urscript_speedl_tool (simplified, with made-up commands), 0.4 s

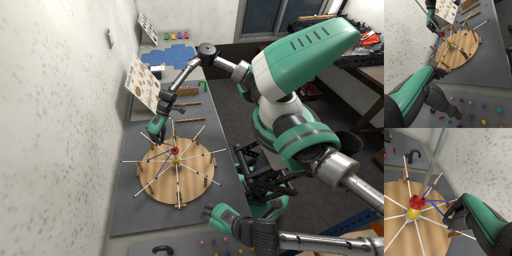R -163 669 542, 4 99 -9, -63 -4 -78, 0, tips 15 40 125, 16 55 126, 6 44 68, -10 41 61, -21 40 55. L 91 650 181, 0 100 -1, 68 -1 -73, 96, tips 15 12 123, 21 -106 124, 4 -106 125, -12 -107 122, -28 -104 102. Base. Camera 826, -1 73 69, 100 2 0

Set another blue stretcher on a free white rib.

right: speedl(in_tool([0.002, -0.003, 0.009, -0.02, -0.06, -0.03]), a=5)
right: rq_move(255)
right: set_thumb([0.000, 0.000, 0.000])
right: set_index([0.000, 0.000, 0.000])
right: set_middle([0.000, 0.000, 0.000])
right: set_ring([0.000, 0.000, 0.000])
right: set_little([0.000, 0.000, 0.000])
left: speedl(in_tool([0.000, 0.000, 0.000, 0.00, 0.00, 0.00]), a=5)
left: rq_move(0)
left: set_thumb([0.000, 0.000, 0.000])
left: set_index([0.000, 0.000, 0.000])
left: set_middle([0.000, 0.000, 0.000])
left: set_ring([0.000, 0.000, 0.000])
left: set_little([0.000, 0.000, 0.000])
set_base([0.000, 0.000, 0.000])
